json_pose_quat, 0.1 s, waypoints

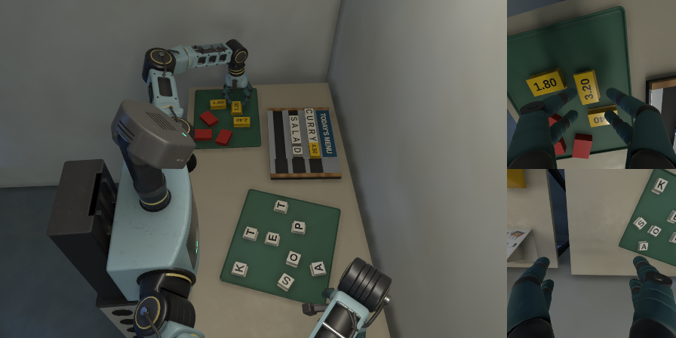R 427 -261 302, 0 0 -100, 0 100 0, 112, tips 19 -66 131, 19 66 131, -19 66 131, -19 -66 131. L 261 679 72, 1 1 -100, 97 -26 0, 39, tips 19 28 131, 19 -28 131, -19 -28 131, -19 28 131. Base. Camera 225 -491 1162, 5 60 -80, 100 -8 0
{"right": {"position": [0.427, -0.261, 0.302], "rotation": [0.001, 0.000, -1.000, 0.001], "gripper": 0.112, "thumb": [0.019, -0.066, 0.131], "index": [0.019, 0.066, 0.131], "middle": [-0.019, 0.066, 0.131], "ring": [-0.019, -0.066, 0.131]}, "left": {"position": [0.261, 0.679, 0.072], "rotation": [0.003, -0.793, -0.609, -0.007], "gripper": 0.039, "thumb": [0.019, 0.028, 0.131], "index": [0.019, -0.028, 0.131], "middle": [-0.019, -0.028, 0.131], "ring": [-0.019, 0.028, 0.131]}, "base": [0.000, 0.000, 0.000]}

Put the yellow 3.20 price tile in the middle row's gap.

{"right": {"position": [0.427, -0.262, 0.302]}, "left": {"position": [0.254, 0.688, 0.058], "rotation": [-0.002, -0.722, -0.692, -0.002], "gripper": 0.040, "ring": [-0.019, 0.027, 0.131]}}
